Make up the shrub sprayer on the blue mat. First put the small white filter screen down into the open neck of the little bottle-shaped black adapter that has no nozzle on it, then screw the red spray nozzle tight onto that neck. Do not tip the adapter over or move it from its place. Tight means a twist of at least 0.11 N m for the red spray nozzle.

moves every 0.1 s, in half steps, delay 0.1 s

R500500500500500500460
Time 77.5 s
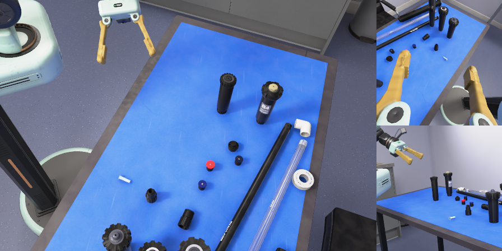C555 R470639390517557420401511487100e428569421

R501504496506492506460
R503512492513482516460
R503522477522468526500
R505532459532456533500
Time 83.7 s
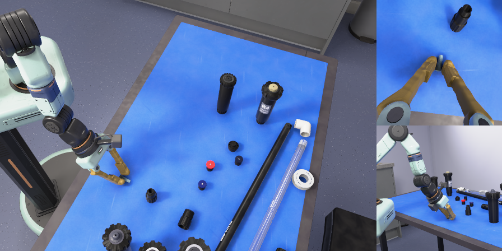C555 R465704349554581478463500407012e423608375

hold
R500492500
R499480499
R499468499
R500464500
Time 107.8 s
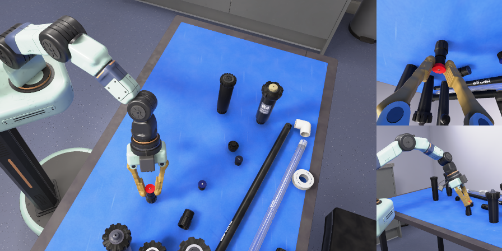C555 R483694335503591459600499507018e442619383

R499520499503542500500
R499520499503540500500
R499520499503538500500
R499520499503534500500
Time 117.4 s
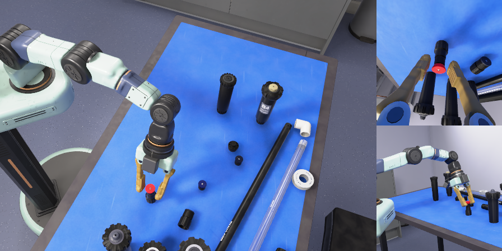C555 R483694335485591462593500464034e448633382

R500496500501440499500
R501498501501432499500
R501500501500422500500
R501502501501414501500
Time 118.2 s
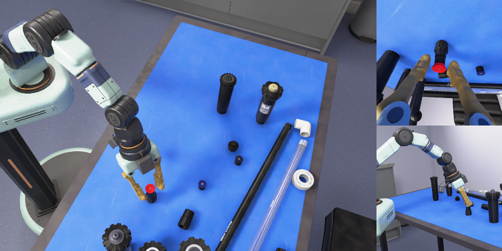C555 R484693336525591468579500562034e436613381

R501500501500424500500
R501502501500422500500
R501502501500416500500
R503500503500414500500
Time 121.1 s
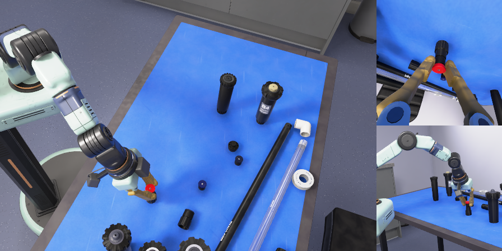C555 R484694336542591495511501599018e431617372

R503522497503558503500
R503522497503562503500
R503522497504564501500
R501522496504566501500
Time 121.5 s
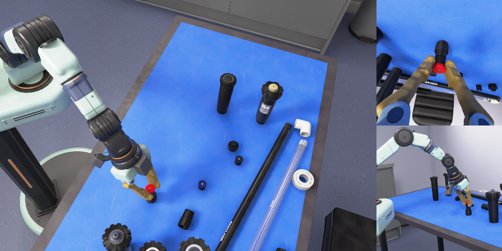C555 R484694336537591480546501589018e432614377

R501522496503566500500
R500522497503566500500
R500522497503566500500
R500522497504566501500
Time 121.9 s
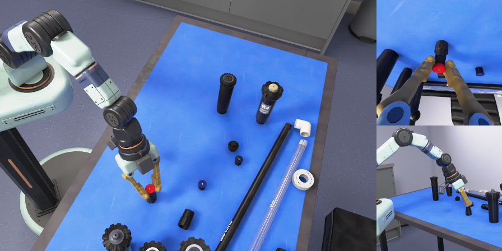C555 R484694335523591465584500554018e436613381

R500520497503564503500
R500520497501558501500
R499520496503554500500
R499520496503550500500
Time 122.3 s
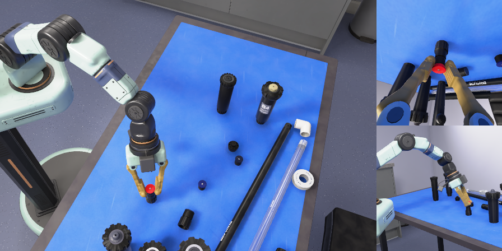C555 R484694335506591459599500514018e441618383

R499520496503548500500
R499520499503544500500
R500520497501540501500
R500520497501538501500
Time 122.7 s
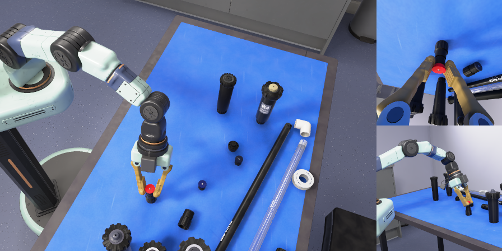C555 R483694335492591459598500481018e445625383

R499520496501536499500
R499520499501524499500
R500520497
hold
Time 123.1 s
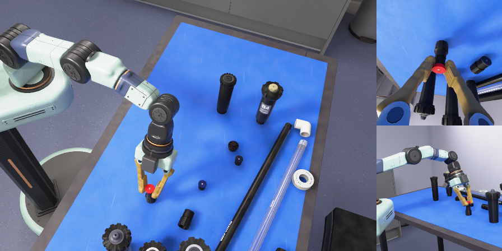C555 R483694335485591461592499462018e448633382

hold
R501510499
R500502500501502501516
hold
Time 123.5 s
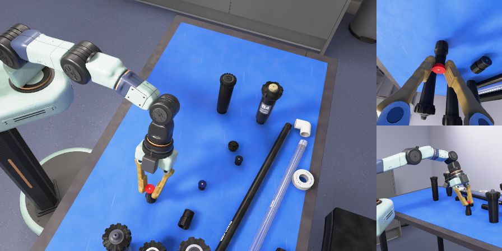C555 R483694335485591462592499462018e448633382

R500500500
hold
hold
hold
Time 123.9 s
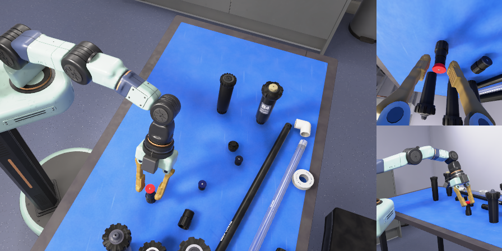C555 R483694335484591462592500461034e448633382

R501500499500496500500
R503500500500476500500
R501498501500456500500
R500496500500440500500
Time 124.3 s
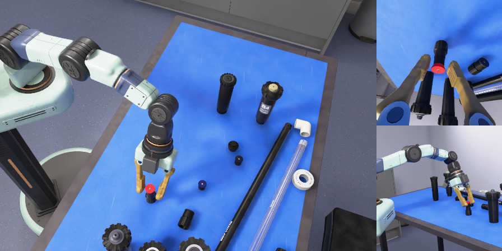C555 R484694335488591461596500472034e447631382

R500498500503432500500
R501500501501422501500
R503502503500414500500
R503500503500416500500
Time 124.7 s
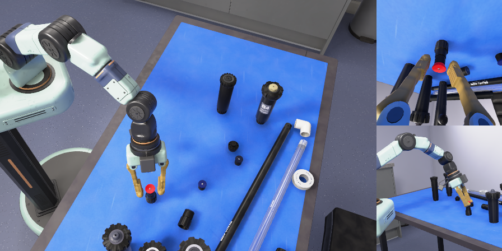C555 R484694335509591460597500523034e441618383

R501500501500420500500
R501500501500424500500
R500502500500426500500
R501500501500426500500
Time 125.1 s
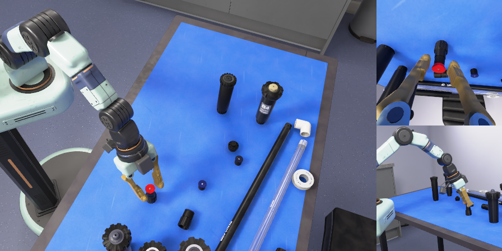C555 R484694336530591472569500572034e434612380

R501500501500422500500
R503500503500414500500
R503502503500412500500
R501500501500418500500
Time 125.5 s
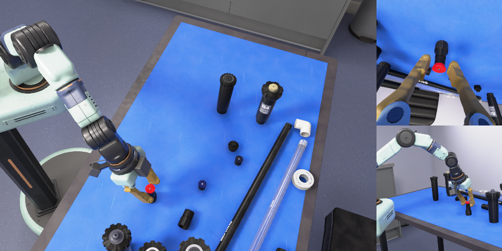C555 R484694336540591493519500598034e431614375

R500500503500428500500
R500500503500436500500
R499502501499450499500
R500502500499472499500
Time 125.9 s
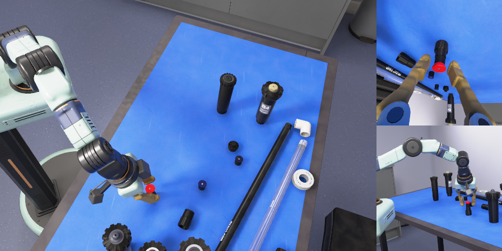C555 R484693336539591513469499595034e432624368

R500500500
hold
hold
R500500500500502500466
hold
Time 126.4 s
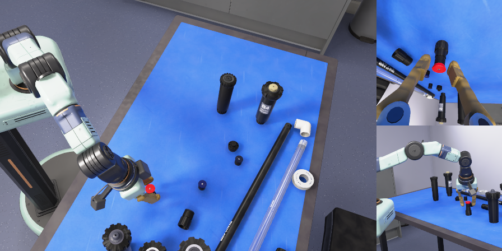C555 R484694336538591516462500592034e432627366

hold
hold
hold
hold
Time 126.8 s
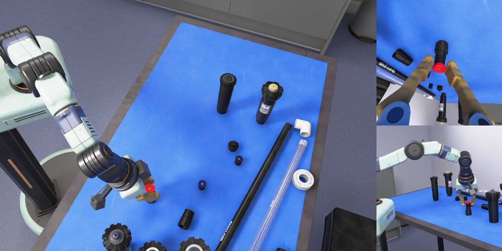C555 R484694336538591515462500593019e432626367

hold
R501510501
R504522501
R504524501501510501500
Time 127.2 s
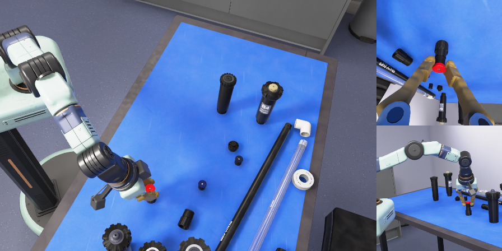C555 R484694336538591515463500593018e432626367

R504524501501524504500
R503522500501532504500
R503522500501536501500
R504522499503540503500
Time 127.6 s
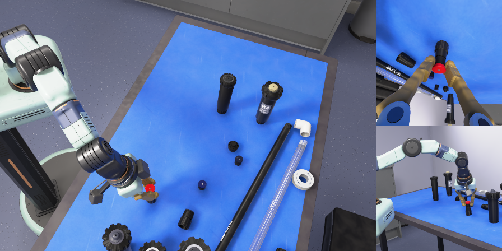C555 R484694336541591509476501597018e432623368

R504522499503542503500
R504522499503546503500
R504522499503550503500
R503522497503554503500
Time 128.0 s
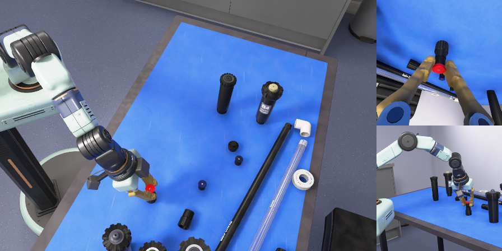C555 R484694336542591497506501600018e431617372

R503522497503556503500
R503522497503560503500
R503522497504564501500
R503522497504566501500
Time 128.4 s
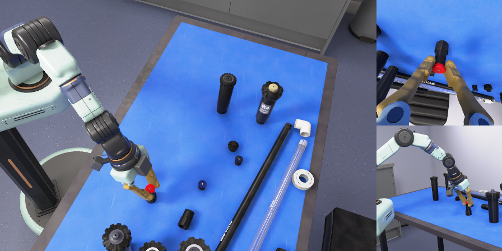C555 R484694336537591480545501589018e432614377

R501522496504566501500
R501522496503568500500
R500522497503568500500
R500522497503564500500
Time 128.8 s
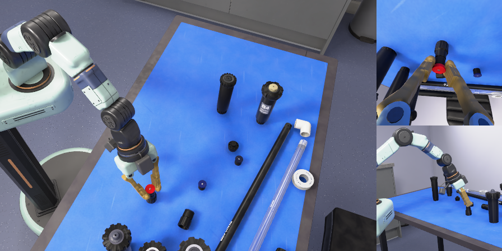C555 R484694335526591468577500563018e436614381

R500522497504562501500
R500520497503558503500
R500520497501554501500
R499520496503550500500
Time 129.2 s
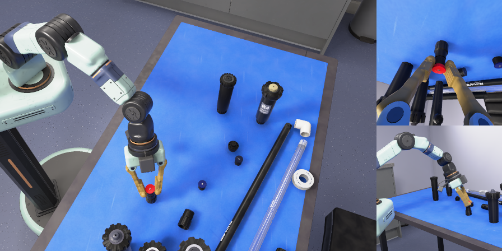C555 R484694335507591459598500518018e441618383

R499520496503548500500
R500520497501544501500
R500520497501540501500
R499520496501538499500
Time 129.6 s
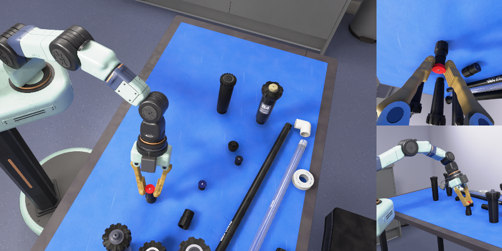C555 R483694335493591459599500484018e445625383

R499520496501534499500
R500520497501524501500
R500520497
hold
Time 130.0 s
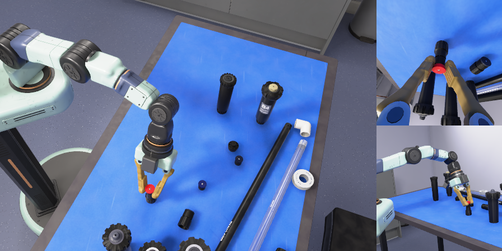C555 R483694335485591462593499462018e448634382

hold
R500510497
R500502500503500500516
R500500500
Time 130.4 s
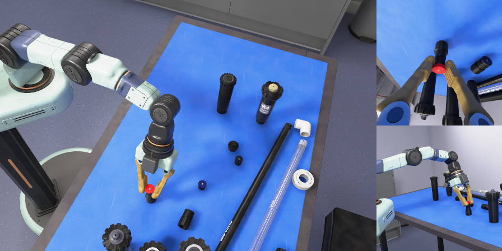C555 R483694335485591462592499461018e448634382

hold
hold
hold
hold
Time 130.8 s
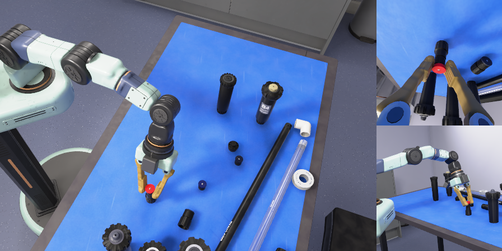C555 R483694335485591463592500461027e448633382

R500500500500496500500
R501498499500478500500
R503496500500458500500
R501498501500442500500
